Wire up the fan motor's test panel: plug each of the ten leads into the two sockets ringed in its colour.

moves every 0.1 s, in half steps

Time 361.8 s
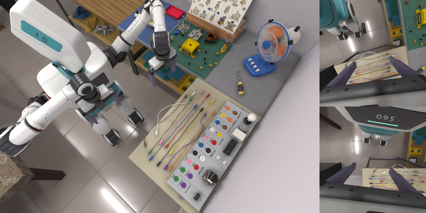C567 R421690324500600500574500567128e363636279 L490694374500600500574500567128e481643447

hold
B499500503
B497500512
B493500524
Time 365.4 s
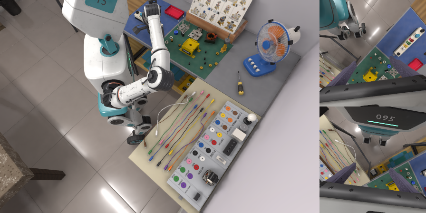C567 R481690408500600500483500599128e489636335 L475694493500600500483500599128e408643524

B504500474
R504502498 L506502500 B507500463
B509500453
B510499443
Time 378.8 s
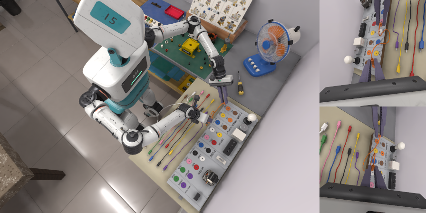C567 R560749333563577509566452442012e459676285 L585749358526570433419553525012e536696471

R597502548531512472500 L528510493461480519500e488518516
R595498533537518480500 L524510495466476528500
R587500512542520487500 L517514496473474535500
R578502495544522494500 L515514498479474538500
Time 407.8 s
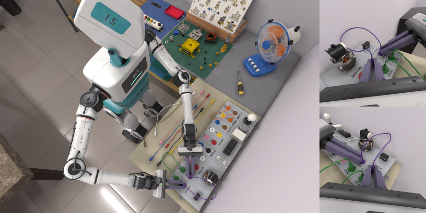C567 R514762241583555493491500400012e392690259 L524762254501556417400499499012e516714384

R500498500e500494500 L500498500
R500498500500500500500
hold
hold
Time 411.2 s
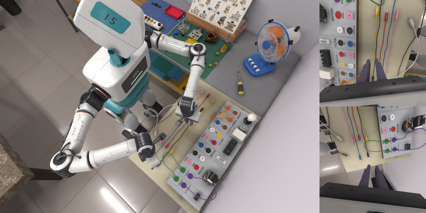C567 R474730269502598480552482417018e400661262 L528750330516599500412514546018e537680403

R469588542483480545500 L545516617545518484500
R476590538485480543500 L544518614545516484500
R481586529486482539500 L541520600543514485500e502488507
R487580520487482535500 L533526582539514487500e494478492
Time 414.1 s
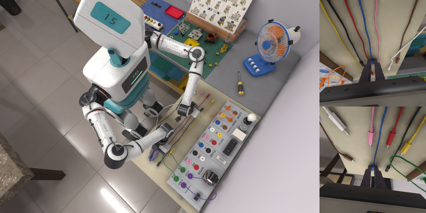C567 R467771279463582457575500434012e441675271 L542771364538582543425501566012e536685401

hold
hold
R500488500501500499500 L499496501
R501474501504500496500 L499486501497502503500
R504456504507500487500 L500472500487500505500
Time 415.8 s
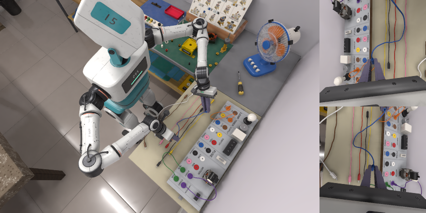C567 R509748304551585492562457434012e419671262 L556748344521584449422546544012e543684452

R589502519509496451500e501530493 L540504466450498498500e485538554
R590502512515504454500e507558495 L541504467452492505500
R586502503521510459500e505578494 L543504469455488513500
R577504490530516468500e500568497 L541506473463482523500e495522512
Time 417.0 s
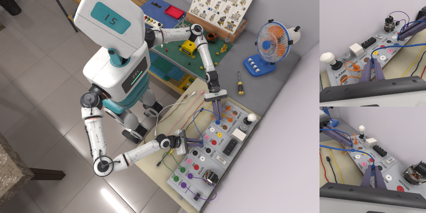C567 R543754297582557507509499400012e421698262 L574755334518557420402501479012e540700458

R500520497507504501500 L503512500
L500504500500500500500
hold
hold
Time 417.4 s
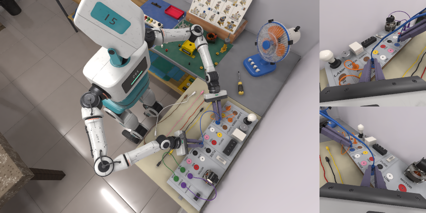C567 R543756297582557507509500400012e421700263 L574756334517557420402500479012e540701458

R500502500
L500502500
R500506500501500501500 L500504500
R501510501 L500508500500500497500
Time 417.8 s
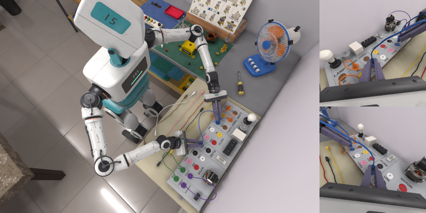C567 R543757297582557507508500400012e421700263 L574757334518557419402500479012e540701458

R501512501 L500512500
R500512500501500499500 L500512500
R500510500 L501512499
R500514500 L500514500
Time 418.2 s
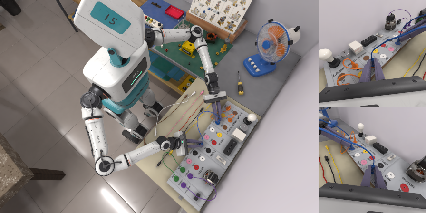C567 R543759297583556507509501400012e421702263 L574759333518556419402501479012e540702458

R499520499499500504500 L499520501504500501500
R497528500499500507500 L499528504
R494542500500500508500 L497542506509500502500
R492556500500500511500e510506504 L499558507510500504500
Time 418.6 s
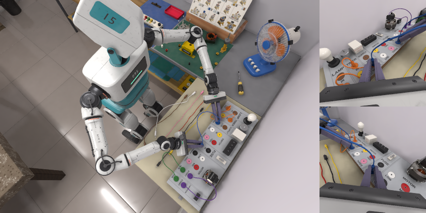C567 R543760297583556507509500400012e421704264 L574760333519555419402502479012e540703457

R490568499501500514500e512506505 L498568509513500504500
R487580499e513510507 L498582511516500506500
R487580499502502518500 L498582511
R490574499 L499572510
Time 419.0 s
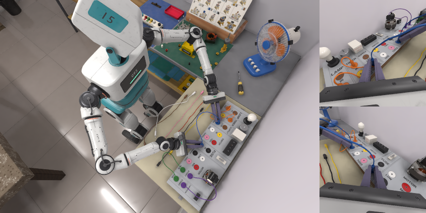C567 R543762297584554507509499400012e421705264 L574762333519554418402502479012e540704456

R493550499502502518500 L498550509516500506500
R496526499502502513500 L499528504512500505500
R497512500500502508500 L500512503509500505500
R500500500500500506500 L500500500506500503500
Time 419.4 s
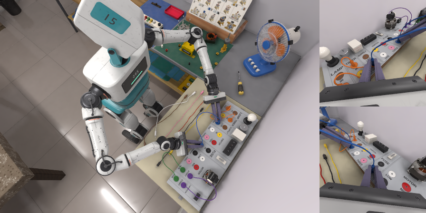C567 R543762297583556507508500400012e421705264 L574762333518556419402501479012e540704457

R500496500 L500498500
hold
L499498501501500501500
hold
hold
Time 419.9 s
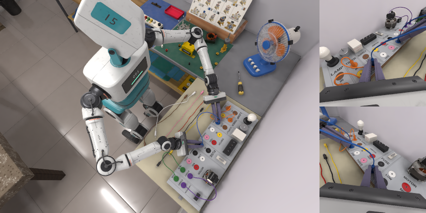C567 R544762297581558508509501400012e422703264 L574762333518557420402501479012e540704457

R500498500
hold
hold
hold
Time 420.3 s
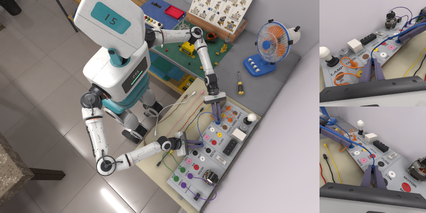C567 R544762297581558508509501400012e422703264 L574762333518557420402501479012e540704457

R500500500500500500500
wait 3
R500500500500500500510 L499498501500500500510
R500500500500500500506 L499498501500500500506
hold
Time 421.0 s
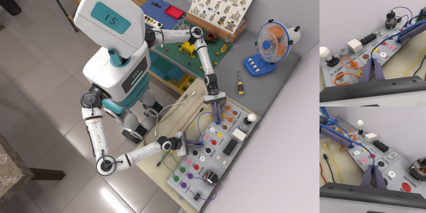C567 R544762297581558508509501400012e422703264 L574762333518557420402501479012e540704457

hold
hold
hold
hold
R492494500500500497500 L500498503
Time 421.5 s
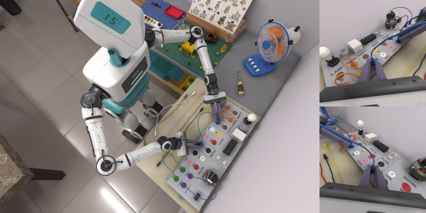C567 R544762297581558508509501400018e422703264 L574761333518557420402501479018e540703457

R482486499 L498494509
R472474498497498506500 L495484517507504498500
R464458497491494516500 L495476526518508495500
R463444499486488527500 L494470530531512493500
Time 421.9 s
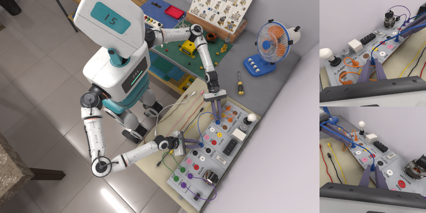C567 R538756297579561507511498401018e418696261 L573758337517561423402504481018e540700459

R466434501482484538500 L491464527539518493500
R459440506479482541500 L491458522544520491500
R444458508478482542500 L492456517545520490500
R428478504479482543500 L491462516546520488500
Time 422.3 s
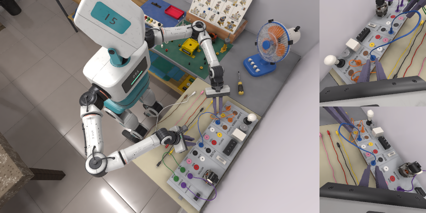C567 R528744298557582505525488404018e422677262 L571749342513581443401514498018e543690453

R419494493479482543500e506452508 L485472519548520490500
R416502482478482542500e507460510 L480486525546520491500
R414504472478482542500e506468508 L476500529545520490500
R416506464479482543500e505476507 L472514534546520488500
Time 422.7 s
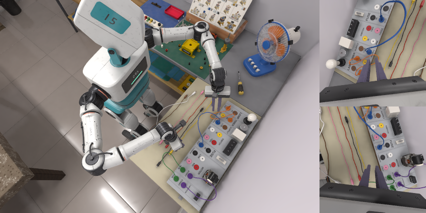C567 R510743294530595496542484411018e423668264 L567746347513595472404519520018e545681440

R422508455478482542500e509480508 L467518532546520488500
R426512451478482542500e516486509 L462522530545520490500
R428516448478482542500e519488509 L459522527545518490500
R433522446478484542500 L460524523545518490500
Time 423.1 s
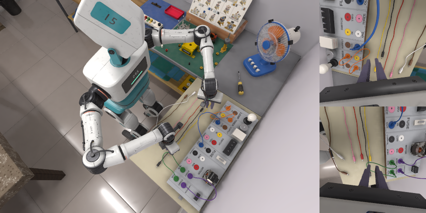C567 R493745284500598483559486420018e426665265 L559750354520598503410517540018e544677427

R435530443478484542500 L461528516546520491500
R444540449479482541500 L466534510546520491500
R454550458479482541500 L473540505545520490500
R472554471480484536500 L485542502539518490500
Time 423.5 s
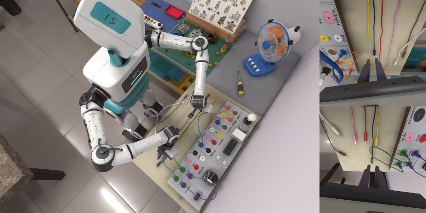C567 R481754273474590466572494431018e434668268 L552757357530590532419507558018e539678408

R488554486483488528500 L492538500532514492500
R496544496488492519500 L496528499521508495500
R499530499495496509500 L499518499510504498500
R500514500 L500510500
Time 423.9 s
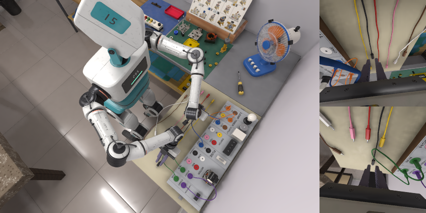C567 R479763271463582456577500436018e444674272 L551763356537582544423500564018e534683397

hold
R499502501
hold
hold
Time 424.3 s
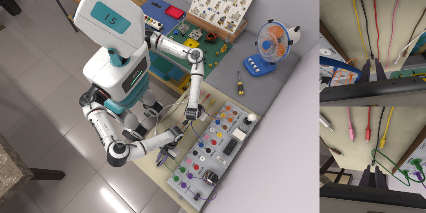C567 R479764272463582456577500436018e443674272 L551764357537582544423500564018e534684397

R500506500 L501504501
R500514497 L503514503
R498522496 L503522506
R496526496 L503526506
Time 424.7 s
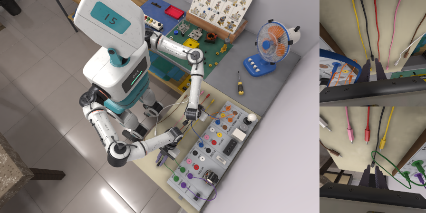C567 R479767271463582456577500436018e444675272 L551767357537582544423500564018e534685397

R497522497 L503524503
R499518499 L503518503
R501512499 L501510501
L500506500
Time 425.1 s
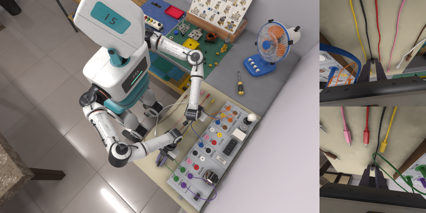C567 R478771271463582456577500436018e444678272 L552771358537582544423500564018e534687397

R500502500
hold
hold
R500500500499500501482 L500500500500502500482
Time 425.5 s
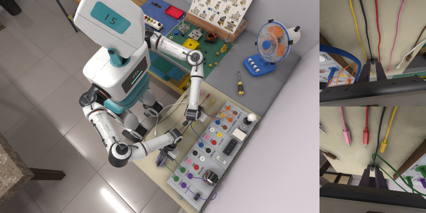C567 R478771271463582456577500436018e444678272 L552771358537582544423500564018e534687397

hold
R500500500500500500500
hold
hold
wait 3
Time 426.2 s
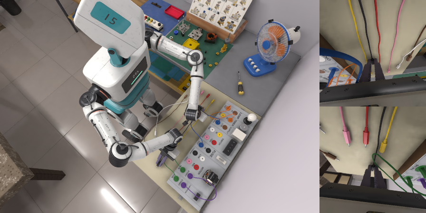C567 R478771271463582456577500436012e444678272 L552771358537582544424500565012e534687397

R499490501508500494500 L500490500492500506500
R496480504516500485500 L499480501482500513500
R481476518526500478500e416470458 L490476507474498522500
R465476533533500473500e392474455 L481476512469498528500
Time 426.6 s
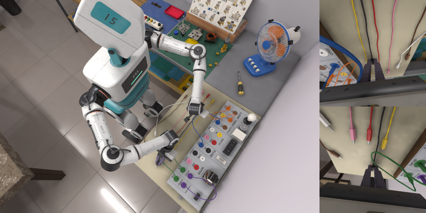C567 R477768272472590466577500436012e434674267 L551768358529590534424500565012e538684407

R462464538530500473500 L477460514469500525500e529470595
R470452535524502476500 L474444511471500520500
R493436529520504475500 L460430502470498515500
R518428528519506471500 L450426487467496513500
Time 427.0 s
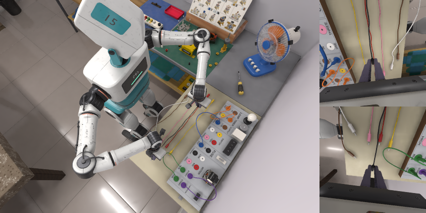C567 R471757280492598484576496435012e411671261 L544756360514598511423504564012e544677427

R546440539518504465500 L454436450464498513500
R567462551518504460500e470498497 L468454411459500512500
R579482553515502457500e484504496 L483466389455502510500
R583494552512498454500e490514496 L489468382454504506500
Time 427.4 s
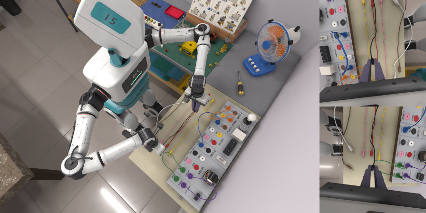C567 R484748290520598496571483432012e403670260 L537745344506598481422516561012e544676431

R583500546508496450500 L492470381450506501500
R586502536505496447500 L495472381449506496500
R590504526502496448500 L502476385449506494500
R591504516502500448500 L512480386447504492500
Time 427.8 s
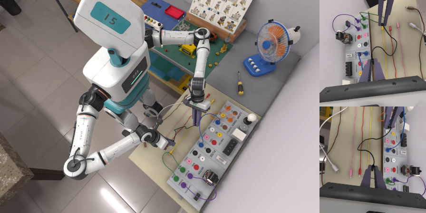C567 R503748298555584501562460433012e403676259 L535738318505585447425538554012e544682428

R592504500506506449500 L531490390449498496500
R589504486512512454500 L547498396453490503500
R580504473524518465500e510552501 L554510414462482517500e495534487
R568504465534524475500e509544502 L553524437470476530500e491552478
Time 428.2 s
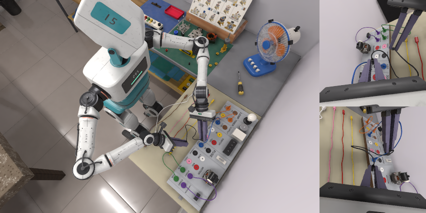C567 R522748296579562502541450423012e405688259 L544738296506563423420549534012e543692424

R554506462539528484500e510540504 L545536460479474535500
R541508464541530491500e510532504 L534550477486472539500
R528514469542528498500 L525550488490472543500
R519518477543526501500 L520548494495472544500
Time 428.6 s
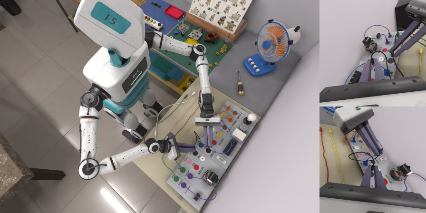C567 R531750288584555503519475405012e407694259 L551746290505555417404526511012e541703421

R512524481540526504500 L514546497500476541500
R508528486534524507500 L511542497503480535500
R504524493521514506500 L507534498504486520500
R501516499 L501522501502494507500
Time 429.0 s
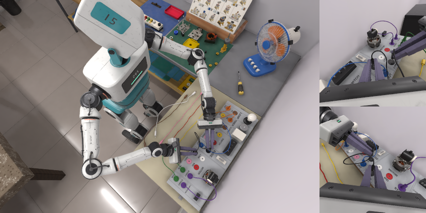C567 R533755285582557503504500400012e409698260 L554755289504557418400501496012e539709418

R499508499 L499512501
hold
R500500500
hold
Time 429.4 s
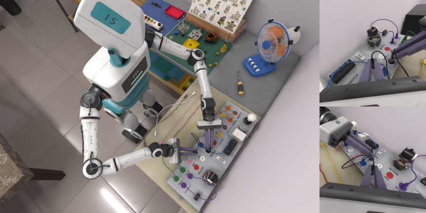C567 R533756285582557503504500400012e409698260 L554756289504557418400500496012e538709418

hold
hold
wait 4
L501500499500500503500
L501506499
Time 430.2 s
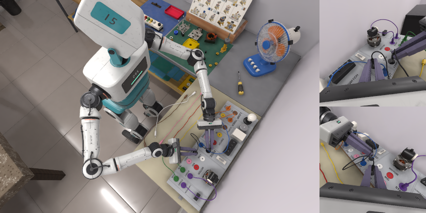C567 R533756285582557503504500400012e409698260 L554756289503557418400499496012e538709418

L500512497
L497510489
L492504479
L490500472
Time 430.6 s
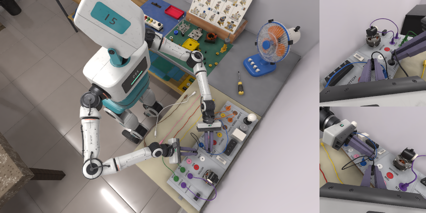C567 R533756285582557503504500400012e409698260 L553758286503557418400499496012e537710415

L493498472
L495500479
hold
L502496507
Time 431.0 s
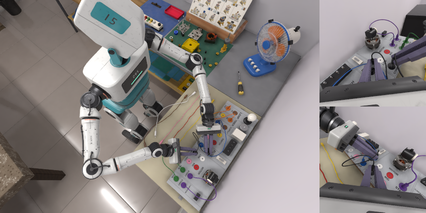C567 R533756285582557503504500400012e409698260 L552758283503557418400499496012e536710411

L506492520
L508492527
L507494528
L505498521499502501500
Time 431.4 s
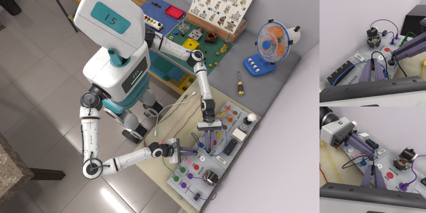C567 R533756285582557503504500400012e409698260 L554757288503557418400499496012e538710416

L503502511
L502502504500500500500
hold
hold
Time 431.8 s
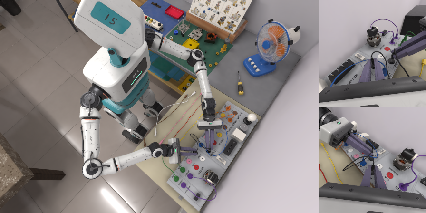C567 R533756285582557503504500400012e409698260 L554757289503557418400499496012e538710418

hold
R500506500 L500502500
R501510501499500499500 L500506500
R501512501 L499510501
R500512500 L499510501
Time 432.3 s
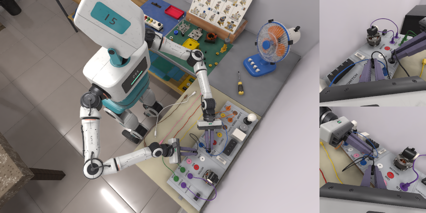C567 R533758285582557503504499400012e409700260 L554758289503557418400499496012e538711418

R500510500 L500512500
R500514500 L500514500
R499520499500500503500 L500520503503500500500
R497528500500500506500 L500528503506500500500
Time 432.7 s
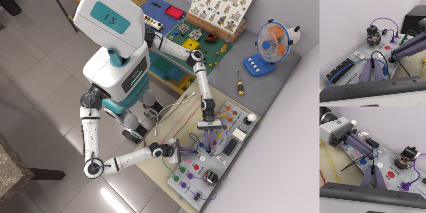C567 R534759285583556503504499400012e409702261 L554759289503556417400499496012e537712418

R494542500500500508500 L500542506507500501500
R493556499500500511500e514502502 L499558507511500502500
R490568499502500513500 L499568510514500502500
R487582499502500515500 L500582511
